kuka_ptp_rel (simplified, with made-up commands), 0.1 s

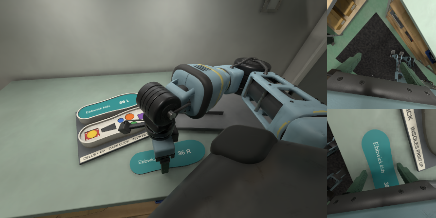R joints 107 51 -79 137 -94 97 24, 351 -190 26, -1 -1 -100, 88 -47 -1, 84. L joints 38 121 14 99 125 -106 15, 359 480 320, 0 0 -100, 0 -100 0, 110. Torso joints 376. Base. Head -41 44. Camera 187 -55 423, 54 -48 -69, -66 -75 0

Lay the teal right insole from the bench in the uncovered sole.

R: PTP_REL {A1 -0.41, A2 -0.08, A3 -0.29, A4 -0.04, A5 -0.63, A6 -0.22, A7 0.01}
